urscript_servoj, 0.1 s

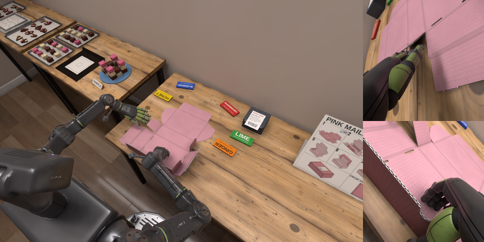R joints 41 16 -74 102 17 -77 58, 412 51 818, -6 4 -100, 94 35 -5, 67, tips 15 2 124, 20 85 124, 3 83 123, -13 82 121, -28 84 109. L joints 38 42 -30 65 80 -67 -79, 552 348 824, 19 11 -98, -34 94 4, 29, tips 56 -104 74, 27 -141 100, 8 -155 100, -18 -145 97, -40 -123 85. Torso joints 459. Base. Camera 97 -395 1842, 47 38 -80, 55 -83 -8
servoj([0.7194, 0.2716, -1.2830, 1.7863, 0.3036, -1.3427, 1.0131]) # right
rq_move(77) # right
set_thumb([0.015, 0.002, 0.124]) # right
set_index([0.020, 0.085, 0.124]) # right
set_middle([0.003, 0.083, 0.123]) # right
set_ring([-0.013, 0.082, 0.121]) # right
set_little([-0.028, 0.084, 0.109]) # right
servoj([0.6567, 0.7417, -0.5188, 1.1298, 1.4010, -1.1759, -1.3709]) # left
rq_move(178) # left
set_thumb([0.056, -0.104, 0.074]) # left
set_index([0.027, -0.141, 0.100]) # left
set_middle([0.008, -0.155, 0.100]) # left
set_ring([-0.018, -0.145, 0.097]) # left
set_little([-0.040, -0.123, 0.085]) # left
set_torso([0.459])
set_base([0.000, 0.000, 0.0000])

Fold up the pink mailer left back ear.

servoj([0.7138, 0.2612, -1.2923, 1.7339, 0.3462, -1.3391, 0.9911]) # right
rq_move(73) # right
set_thumb([0.015, 0.003, 0.125]) # right
set_index([0.021, 0.088, 0.125]) # right
set_middle([0.004, 0.085, 0.125]) # right
servoj([0.6635, 0.7383, -0.5197, 1.1241, 1.4016, -1.1798, -1.3711]) # left
set_thumb([0.056, -0.105, 0.074]) # left
set_index([0.026, -0.142, 0.098]) # left
set_middle([0.005, -0.157, 0.097]) # left
set_little([-0.040, -0.122, 0.085]) # left
set_base([0.000, 0.000, -0.0002])
